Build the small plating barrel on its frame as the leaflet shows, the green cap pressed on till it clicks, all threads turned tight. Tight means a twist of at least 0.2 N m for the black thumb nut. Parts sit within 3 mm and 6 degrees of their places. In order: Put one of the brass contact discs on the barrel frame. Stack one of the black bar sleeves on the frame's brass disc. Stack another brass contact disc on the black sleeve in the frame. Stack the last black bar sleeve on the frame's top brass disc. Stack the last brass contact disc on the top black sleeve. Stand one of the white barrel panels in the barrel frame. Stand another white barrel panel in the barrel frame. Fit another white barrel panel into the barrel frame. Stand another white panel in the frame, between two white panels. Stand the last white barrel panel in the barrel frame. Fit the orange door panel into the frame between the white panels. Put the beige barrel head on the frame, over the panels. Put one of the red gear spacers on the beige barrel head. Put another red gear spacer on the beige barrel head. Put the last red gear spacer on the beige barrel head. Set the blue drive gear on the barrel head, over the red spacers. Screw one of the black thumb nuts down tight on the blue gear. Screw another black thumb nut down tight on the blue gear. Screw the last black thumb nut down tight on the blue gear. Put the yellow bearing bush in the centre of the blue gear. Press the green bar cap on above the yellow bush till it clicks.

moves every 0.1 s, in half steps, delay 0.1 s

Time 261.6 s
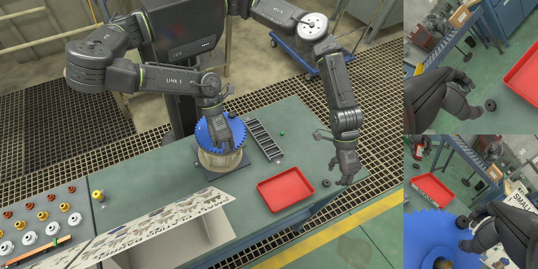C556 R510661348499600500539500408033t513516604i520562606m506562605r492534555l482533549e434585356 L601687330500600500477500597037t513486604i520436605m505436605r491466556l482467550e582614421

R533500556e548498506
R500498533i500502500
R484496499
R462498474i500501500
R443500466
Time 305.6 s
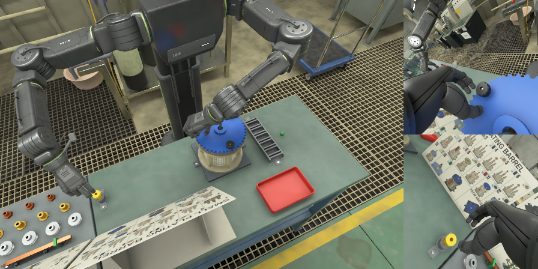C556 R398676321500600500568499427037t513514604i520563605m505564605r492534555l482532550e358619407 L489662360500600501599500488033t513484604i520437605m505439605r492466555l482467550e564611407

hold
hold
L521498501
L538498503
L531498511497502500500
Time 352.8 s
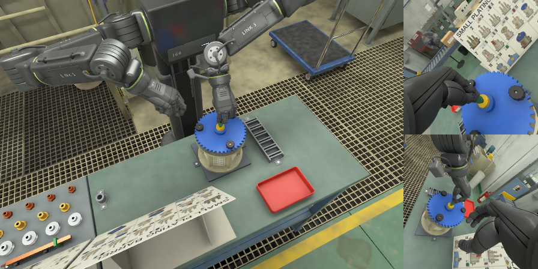C556 R472624353499600502599502489034t513516605i520563605m506562605r492534555l482533550e380599372 L507651365500600500477500597000t512462605i520458605m505457604r492465552l483466547e565575418

L501488504t501497499i500499500m500498501
L501488504t501508500i501491500m500491500r499500502l500500501
Lt500516500i501486500m500487500
Li500487500m500488500l500500501
Lt500511500i499490500r500500501l500500501
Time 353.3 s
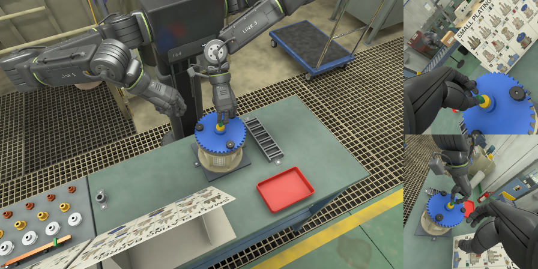C556 R472624353499600502599502489034t513516604i520563605m506562605r492534555l482533550e380599373 L507649365500600501477499597016t512474605i521447606m505445605r491465554l482466548e565574419

hold
hold
L501500502r500501501l500501501
L500508503
L500516503
L501522504
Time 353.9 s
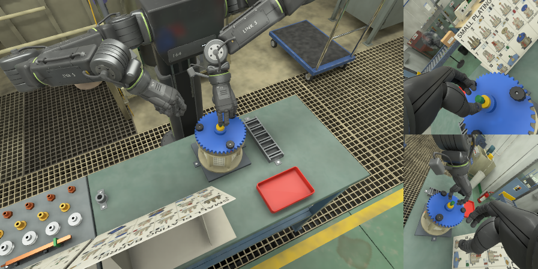C556 R472624353499600502599502489034t513516604i520563605m506562605r492534555l482533550e380599373 L507650365500600500477500597024t513479605i520442606m505442605r491466555l482467550e565575418

L502524503
L502520503
L502514503t500496499i500504499m500502500
L500508503t500494499i500506499m500505500
L500504503t500494500i500506500
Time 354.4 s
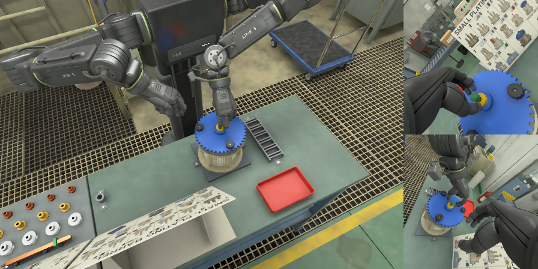C556 R472624353499600502599502489034t513516604i520563605m506562605r492534555l482533550e380599373 L507653365500600501477499597023t513478605i520443606m505443605r491466555l482467550e565577417

Li500504500m500505500
Lt500497500i500504500m500505500
Lt500496500i500505500m500505500
Lt500495500i500503500m501500500
Lt500495498i500502499m500502498
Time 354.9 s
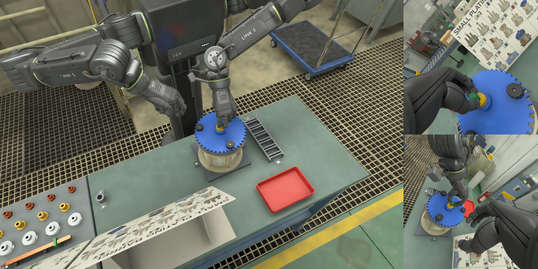C556 R472624353499600502599502489034t513516604i520563605m506562605r492534555l482533550e380599373 L507654365500600501477500597011t513473605i520450606m505449606r491466555l482467550e565577417

Lt501489496i499504498m500505497r500500498l500500498
Ll501500498
Lt500491497r500500497
L502496503i499505498m500506498l501499498
L502494503r500500498
L502492503r500500498l500500498
Lt500490497r500500498l500500498
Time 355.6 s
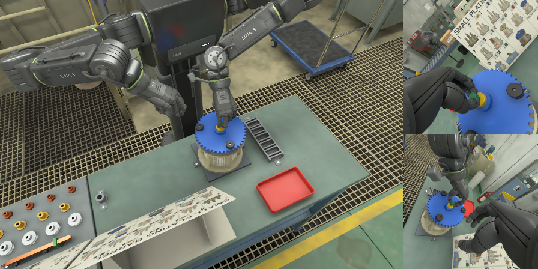C556 R472624353499600502599502489034t513516604i520563605m506562605r492534555l482533550e380599373 L507654365500600501477499597009t513471604i520450605m506449605r492466552l482466547e565577417

L501492504t501488496i499506498m499506497r500500498
L501492504t501486495m499507497r500500498l500500498
Li499507498r500499498l500499498
Lm500508497r500499498
hold
Lr500499499l500499499
hold
Lt500489496i499505498m499506497
L501496504t500496499i499502499m500502499
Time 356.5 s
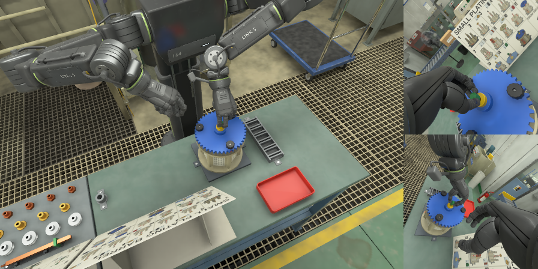C556 R472624353499600502599502489034t513516604i520563605m506562605r492534555l482533550e380599373 L507654365500600501477500597009t513471604i521450605m505449606r492465548l482465543e565577417

L501498504t500501500i500499500m500499500r500501500l500501501
Lt500501500i500499500m500499500
hold
L501486502
L504472502t500504500i500496500m500496500e500482510
L516462505t500510500i500489500m500490499r500500503l500500501
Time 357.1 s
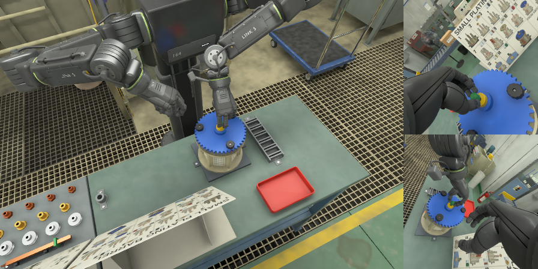C556 R472624353499600502599502489034t513516604i520563605m506562605r492534555l482533550e380599373 L507653365500600500477500597012t513473605i521449605m505447606r492466548l481466543e565577417

L533464510t500515500i500485500m500486499l501502503
L557472514t500511500i499489500m500490500r500499504l501501504
L583480519i499495500r500500504
L607488524m500499500r500501504l500500502e577502574
L624494526e584508586
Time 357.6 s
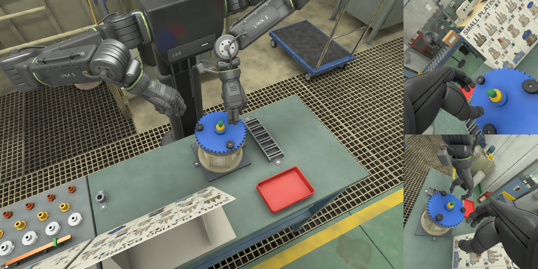C556 R472624353499600502599502489034t513516604i520563605m506562605r492534555l482533550e380598373 L519647367500600500477500597040t513487605i520434606m505434605r492466553l482467548e574574426

L632498527r500500502l500500501e585514596
L635500527l500500501e581522599
L629502527t499500500l500500501e573526598
L618502525l500500501e560526590
L598500523
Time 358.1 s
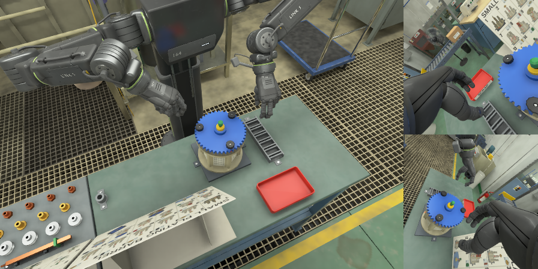C556 R472624353499600502599502489034t513516605i520563605m506562605r492534555l482533550e380599373 L542647371500600500477500597041t513487605i520434606m505434605r492466555l482467549e587576442

L576500517
L547498512
hold
L508498504
hold
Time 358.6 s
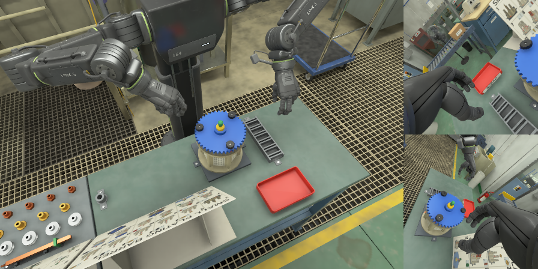C556 R472624353499600502599502489034t513516604i520563605m506562605r492534555l482533550e380599373 L554647374500600500477500597041t512487604i520434606m505434605r492466555l482467549e594580454

hold
hold
hold
hold
hold
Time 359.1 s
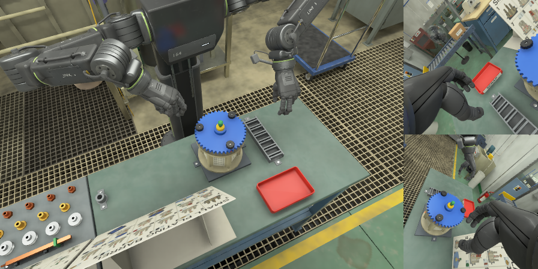C556 R472624353499600502599502489034t513516605i520563605m506562605r492534555l482533550e380599373 L554647374500600500477500597041t512487605i520434606m505434605r492466555l482467549e594580454

hold
hold
hold
hold
hold
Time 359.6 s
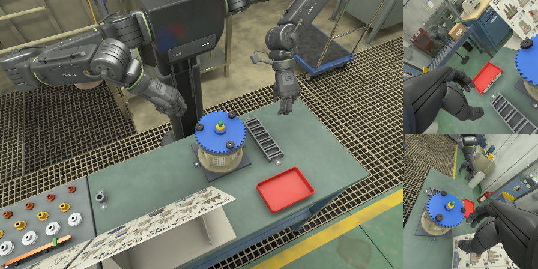C556 R472624353499600502599502489034t513516604i520563605m506562605r492534555l482533550e380599373 L554647374500600500477500597041t512487604i520434606m505434605r492466555l482467549e594580454

done
